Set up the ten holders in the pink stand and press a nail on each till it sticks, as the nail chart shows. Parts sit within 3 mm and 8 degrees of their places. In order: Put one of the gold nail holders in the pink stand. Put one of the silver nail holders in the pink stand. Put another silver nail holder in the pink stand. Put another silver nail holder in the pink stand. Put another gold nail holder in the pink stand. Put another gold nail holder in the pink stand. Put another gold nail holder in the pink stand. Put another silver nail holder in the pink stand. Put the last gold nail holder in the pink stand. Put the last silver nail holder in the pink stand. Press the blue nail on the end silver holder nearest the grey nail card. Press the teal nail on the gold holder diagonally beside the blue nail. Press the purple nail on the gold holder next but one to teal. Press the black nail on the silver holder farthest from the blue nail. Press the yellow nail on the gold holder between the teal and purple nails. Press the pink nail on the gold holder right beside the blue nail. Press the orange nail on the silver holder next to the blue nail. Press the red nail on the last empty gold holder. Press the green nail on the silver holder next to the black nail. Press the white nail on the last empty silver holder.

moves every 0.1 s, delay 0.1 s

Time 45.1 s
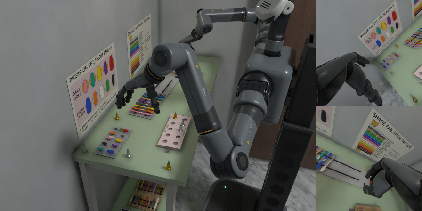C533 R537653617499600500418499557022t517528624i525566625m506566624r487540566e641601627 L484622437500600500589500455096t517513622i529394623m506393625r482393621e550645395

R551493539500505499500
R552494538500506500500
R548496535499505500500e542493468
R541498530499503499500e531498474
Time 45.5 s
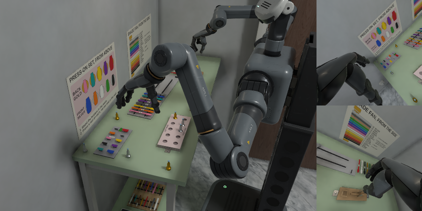C533 R559650634499600501423499564022t517528624i525566625m506566624r487540566e665595614 L484622437500600500589500455096t517513622i529394623m506393625r482393621e550645395

R530502523500502499500
R518508514
R509508506
R503504502
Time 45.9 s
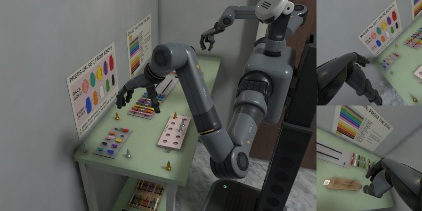C533 R570652643500600500424500565022t517528624i525566625m506566624r487540566e675594605 L484622437500600500589500455096t517513622i529394623m506393625r482393621e550645395

hold
hold
R500499500
R500496500e500497500 L500497500e500497500
R500491500e500491500 L500491500e500491500
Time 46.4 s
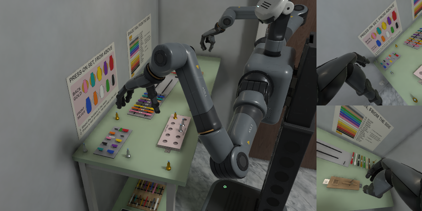C533 R571652643500600500424500565022t517528624i525566625m506566624r487540566e675594605 L484621437500600500589500455096t517513622i529394623m506393625r482393621e550645395

R500485500e500484500 L500484500e500485500
R500480500e500481500 L500479500e500480500
R500475500e501480500 L500475500e499476500
R500474500e501479499 L500474500e498476500
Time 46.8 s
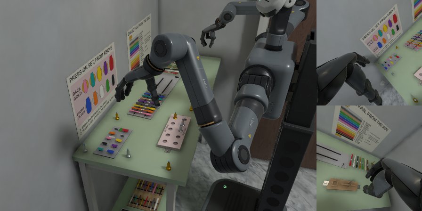C533 R571644643500600500424500565022t517528624i525566625m506566624r487540566e675588605 L484614437500600500589500455096t517513622i529394623m506393625r482393621e550639395

R500479500e500480499 L500479500e500480500
R500482500e500482500 L500482500e500482500
R500482500e500482500 L500482500e501482500
R500480500e500481500 L501481500e500481500
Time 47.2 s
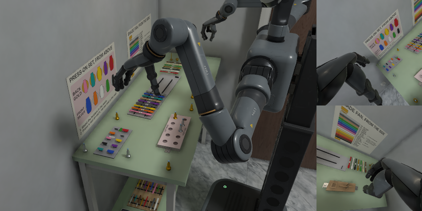C533 R571635643500600500424500565022t517528624i525566625m506566624r487540566e675580605 L484604437500600500589501455096t517513622i529394623m506393625r482393621e549629395

R500481500e500481500 L501482500e500482500
R500483500e500481500 L500483500e501483500
R500482500e500481500 L500482500e500482500
R500481500e500481500 L500481500e500481500
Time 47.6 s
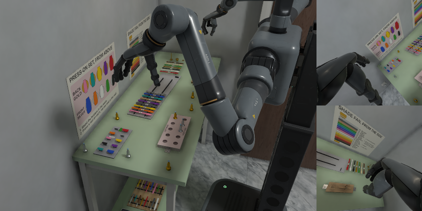C533 R571627643500600500424500565022t517528624i525566625m506566624r487540566e675572605 L484596437500600500589500455096t517513622i529394623m506393625r482393621e549621395

R500482500e500481500 L500481500e500481500
R500482500e500481500 L500482500e500481500
R500481500e500482500 L500482500e500482500
R500481500e501482500 L500482500e500482500
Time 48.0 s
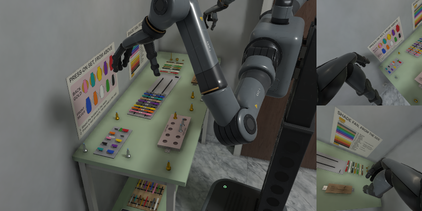C533 R571618643500600500424500565022t517528624i525566625m506566624r487540566e675563605 L484588437500600500589500455096t517513622i529394623m506393625r482393621e549613395

R500484500e500481500 L500484500e501483500
R500489500e500482501 L500489500e503487500
L500495500
hold
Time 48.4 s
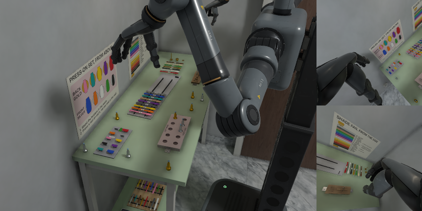C533 R571612643500600500424500565022t517528624i525566625m506566624r487540566e675555605 L484582437500600500589500455096t517513622i529394623m506393625r482393621e550606395

hold
hold
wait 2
Lr500501500
Lr502518501
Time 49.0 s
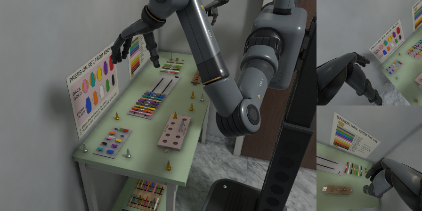C533 R571612643500600500424500565022t517528624i525566625m506566624r487540566e675555605 L484582437500600500589500455096t517513622i529394623m506393625r482393621e550605395

Lr504547491
Lr505561462
Lr503544447
hold
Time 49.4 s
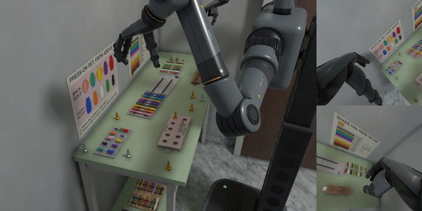C533 R571612643500600500424500565022t517528624i525566625m506566624r487540566e675555605 L484582437500600500589500455096t517513622i529394623m506393625r486443609e550605395

hold
Lr500500495
L500501500t500498501i500502501m500502500
L499509502500501500500t500493502i499507501m500508500e506502498
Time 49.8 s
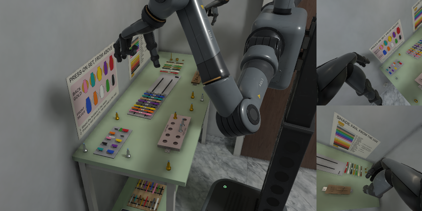C533 R571612643500600500424500565022t517528624i525566625m506566624r487540566e675555605 L484582437500600500589500455096t517513622i529394623m506393625r487460568e550605395

L496521505t500489502i499511501m500512500e515503494
L494534509500502500500t500489501i499512500m500512500e524503491
L492545511500503500500t500488500i499511500m500512500e525508493
L490555513500504500500t500490500i499512500m500512500e521517498
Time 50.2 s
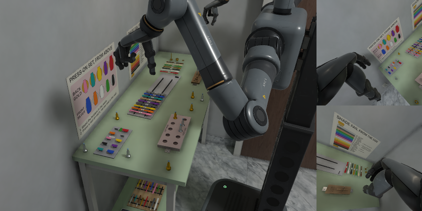C533 R571612643500600500424500565022t517528624i525566625m506566624r487540566e675555605 L482591440500600500588500453080t517502624i528406625m506405625r487460567e556606393

L488562515500504500500t500490500i499512500m500512500e516525504
L488564517501504500500t500489500i499511500m500512500e513526507
L488563517501504501500t500490500i499512500m500512500
L489563517500505501500t500491500i499512500m500512500
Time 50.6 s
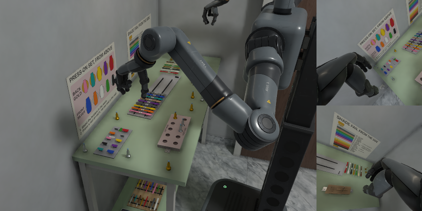C533 R571612643500600500424500565022t517528624i525566625m506566624r487540566e675555605 L477617446500600500586500448052t517489624i526421625m506420625r487460567e563615394

L489563517500505501500t500491500i499505500m500507500
L488564516500504501500t500490500i500505500m500505500
L488563516500504500500t500499499
L489559515500504500500t500496499i499506499m500505499r500499498
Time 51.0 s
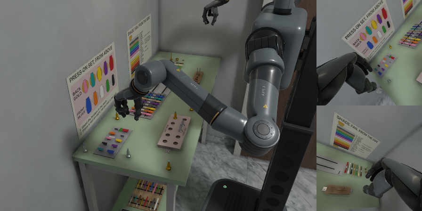C533 R571612643500600500424500565022t517528624i525566625m506566624r487540566e675555605 L472644453500600500582500443030t517478624i526431625m506431625r487460567e566622396

L491552512500503501500t500496500i500501500m500502500r500499500
L494542508500502501500t500496500i500501500m500501500r500500499
L497533505t499500500i500499500m500499500r500500501
L498528503t500499500
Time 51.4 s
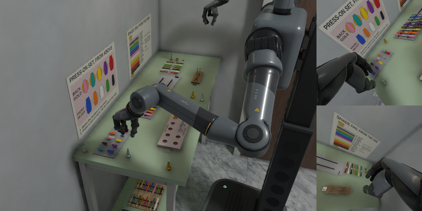C533 R571612643500600500424500565022t517528624i525566625m506566624r487540566e675555605 L468667458501600500579499439022t517473624i525435625m506435624r487459566e565627400

L498526502
L499524501t500499500
L500520500
L500511500
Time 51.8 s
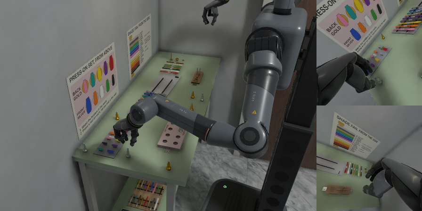C533 R571612643500600500424500565022t517528624i525566625m506566624r487540566e675555605 L467679459500600500579500439022t517473624i525434624m506434624r487459567e565631403

L500503500
hold
hold
L500500500
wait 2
L499508501500501500500
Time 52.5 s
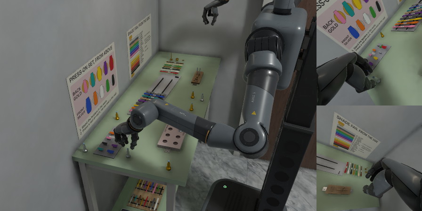C533 R571612643500600500424500565022t517528624i525566625m506566624r487540566e675555605 L467682459500600500579500439022t517473623i525434624m506434624r487459567e566632404

L498515502
L498518502
L499518501
L500516500
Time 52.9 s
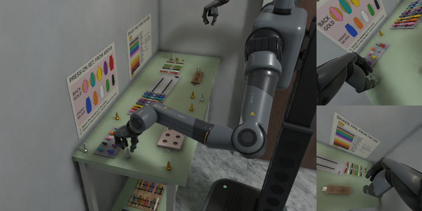C533 R571612643500600500424500565022t517528624i525566625m506566624r487540566e675555605 L467687460500600500578500438022t517473623i525434624m506434624r487459567e565633405

L500513500
L501507500
hold
L500500500
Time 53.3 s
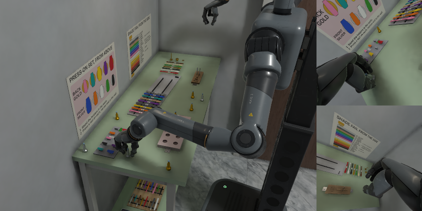C533 R571612643500600500424500565022t517528624i525566625m506566624r487540566e675555605 L467693460500600500578500438022t517473623i525434624m506434624r487459567e565635407

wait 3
Lt500495500i500504500m500504500
hold
Li500504500m500504500
Lt500496500i500504500m500504500
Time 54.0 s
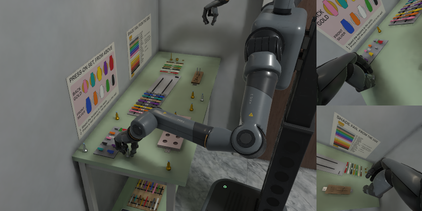C533 R571612643500600500424500565022t517528624i525566625m506566624r487540566e675555605 L467693460500600500578500438016t517469624i525437624m506437624r487459567e565635407

Lt500496500i500504500m500504500
Lt500496500i500505500m500505500
Lt500496500i500505500m500505500
Lt500496500i500505500m500505500
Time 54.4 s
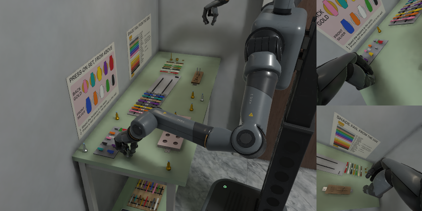C533 R571612643500600500424500565022t517528624i525566625m506566624r487540566e675555605 L467693460500600500578500438007t517465624i525442625m506442624r487459567e565635407

Lt500498499i500501499m500500499
Lt501493498i500502499m500501499r500500498
L500499500t501489496i500503498m500503498r500500497
L500496500m500505498r500500497
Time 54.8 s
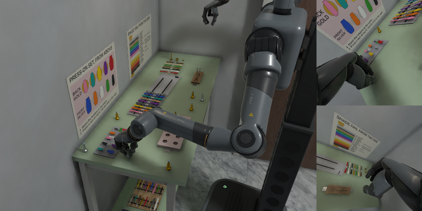C533 R571612643500600500424500565022t517528624i525566625m506566624r487540566e675555605 L467693460500600500578500438004t517464624i524443625m506443624r487459566e565635407

L500492500i500506498m500506498r500500497
L500487500r500500497
L500478500r500500497
L500468500r500500497
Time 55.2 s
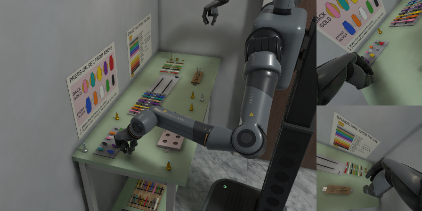C533 R571612643500600500424500565022t517528624i525566625m506566624r487540566e675555605 L467690460500600500579500438002t517463623i524444624m506443625r487459562e565634406

L499462501
L498460502r500499497
L507467509
L522480518
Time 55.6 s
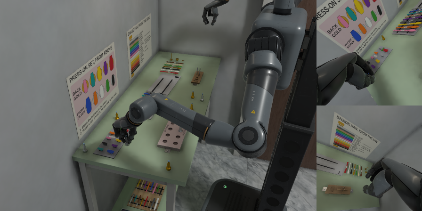C533 R571612643500600500424500565022t517528624i525566625m506566624r487540566e675555605 L466674460500600500579500438002t517463623i524444624m506444625r487459559e564629402

L540490522r500499499
L555496520
L563499517501500500500
L565500516
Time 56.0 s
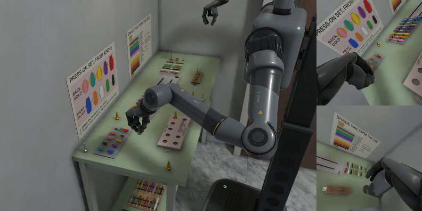C533 R571612643500600500424500565022t517528624i525566625m506566624r487540566e675555605 L482668469500600499578500438002t517463623i524444624m506444625r487458557e573629400

L547499509499498501500e531480486
L521500501498497502500e493445467
L509503501500500500500e462417462
R498500499 L510506505502503497500e456418475
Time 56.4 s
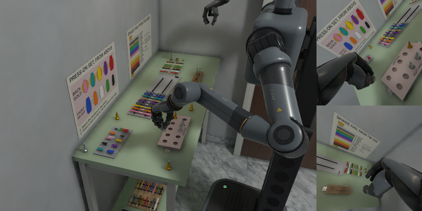C533 R571612643500600500424500565022t517528624i525566625m506566624r487540566e675555605 L502668472497600498580502440002t517463623i524444624m506444625r486458557e584618392

L510505505e468444491
L509503503e481466498
L509501503e486475500
L508501502e489480501
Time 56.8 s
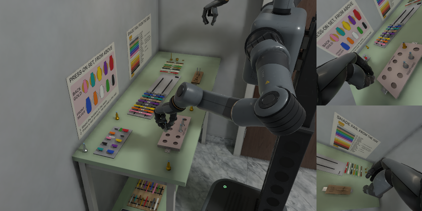C533 R571612643500600500424500565022t517528624i525566625m506566624r487540566e675555605 L506670474500600500579500438002t517463623i524444624m506444625r486458557e570592386

L506502501e490485501
L506503501500500499500e492488501
L506503501e493489501
L507502501e493488502
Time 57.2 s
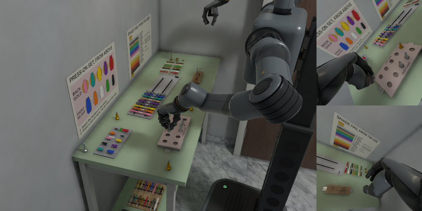C533 R571612643500600500424500565022t517528624i525566625m506566624r487540566e675555605 L510671475500600500579500438002t517463623i524444624m506444625r486458557e566585386

L508503502e493490501
L512509503e496501501
L515516503e501513499
Re501501500 L512522503e504522499
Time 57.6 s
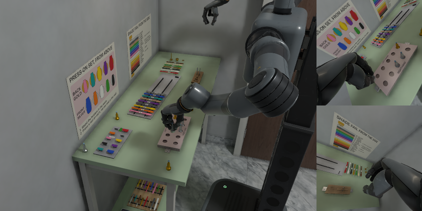C533 R571612643500600500424500566022t517528624i525566625m506566624r487540566e675555605 L514673476500600500579500438002t517463623i524444624m506444625r486458557e563582387

L508524502e504528501
L505522502i500504499m500506497e505524500
L502520501e505520500
L500512500e503512501
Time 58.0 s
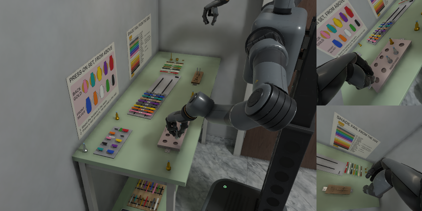C533 R571612643500600500424500565022t517528624i525566625m506566624r487540566e675555605 L518683477500600500579500438002t517463623i524444624m506444625r486458557e565593387

Le502504500
L500500500
hold
hold
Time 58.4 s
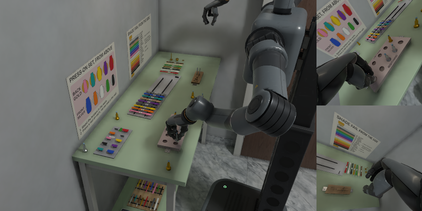C533 R571612643500600500424500565022t517528624i525566625m506566624r487540566e675555605 L518686477500600500579500438002t517463623i524444625m506444625r486458557e566596387

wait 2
L501500501502500503500
L501502501504500506500
L500505499
L499506500
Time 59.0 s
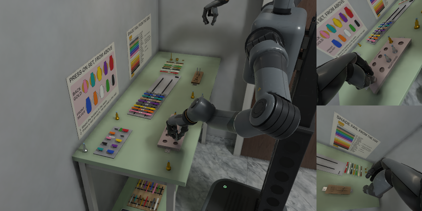C533 R571612643500600500424500565022t517528624i525566625m506566624r487540566e675555605 L518686477496600503579505438002t517463623i524444625m506444625r486458557e570599387

L498506500
L498505500
L498504500
L499503500
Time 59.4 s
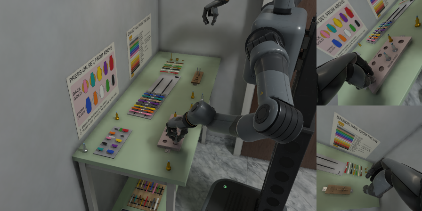C533 R571612643500600500424500565022t517528624i525566625m506566624r487540566e675555605 L517689477495600503578506438002t517463623i524444625m506444625r486458557e572602387

L500502500
L500503500
L500504500
L500505500
